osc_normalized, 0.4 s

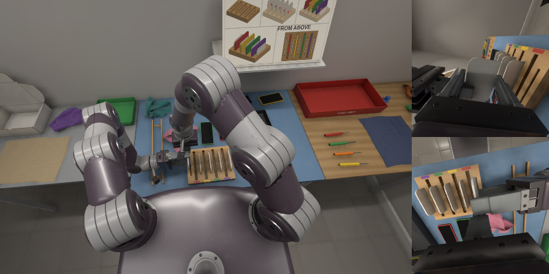R 356 61 963, 0 0 -100, -7 100 0, 3. L 323 63 942, 8 -100 -1, 1 1 -100, 66. Base. Head -3 60. Camera 9 -1 1673, 49 -3 -87, -5 -100 0

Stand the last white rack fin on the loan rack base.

[0.000, 0.000, 0.000, 0.000, 0.000, 0.000, 1.00, -0.005, 0.025, 0.001, 0.000, 0.000, 0.000, -0.53, 0.000, 0.000, 0.000, 0.000, 0.000]
